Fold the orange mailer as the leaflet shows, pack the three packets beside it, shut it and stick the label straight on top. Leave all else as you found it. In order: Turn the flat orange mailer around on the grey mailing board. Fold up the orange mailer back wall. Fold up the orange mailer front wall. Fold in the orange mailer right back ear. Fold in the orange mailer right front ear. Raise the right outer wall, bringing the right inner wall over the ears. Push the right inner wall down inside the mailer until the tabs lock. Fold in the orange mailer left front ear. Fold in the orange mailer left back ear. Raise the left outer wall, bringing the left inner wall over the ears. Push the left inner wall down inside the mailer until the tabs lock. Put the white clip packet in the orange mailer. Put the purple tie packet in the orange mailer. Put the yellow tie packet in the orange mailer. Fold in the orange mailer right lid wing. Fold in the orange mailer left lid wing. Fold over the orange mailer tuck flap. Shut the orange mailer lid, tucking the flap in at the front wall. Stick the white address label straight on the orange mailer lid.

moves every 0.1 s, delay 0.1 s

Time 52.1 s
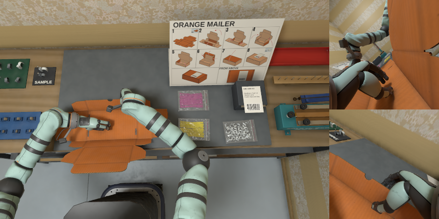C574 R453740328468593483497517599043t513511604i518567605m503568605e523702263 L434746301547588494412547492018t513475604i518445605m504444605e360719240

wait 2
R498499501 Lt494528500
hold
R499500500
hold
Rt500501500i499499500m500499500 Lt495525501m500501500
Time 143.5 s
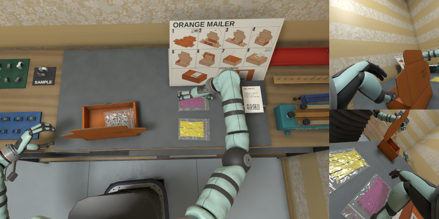C574 R531742332499600500400499499080t512469589i518610589m503610591e555695263 L397709286579558521480555419042t513488604i518434605m503433605e355728193

hold
hold
hold
R499499499
R498499499
hold
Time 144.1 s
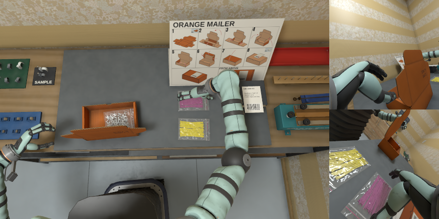C574 R530742332500600500400500499080t512469589i518610589m503610591e555695263 L397709286579558521480555419042t513488604i518434605m503433605e355728193

hold
hold
R497507500
R494515501500500499500
R494515501
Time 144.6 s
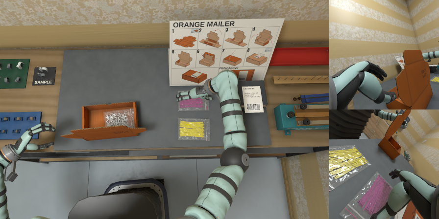C574 R529745332500600500400500499080t512469589i518610589m503610591e554696263 L397709286579558521480555419042t513488604i518434605m503433605e355728193

R496511500
R498508499
R500507499
hold
hold
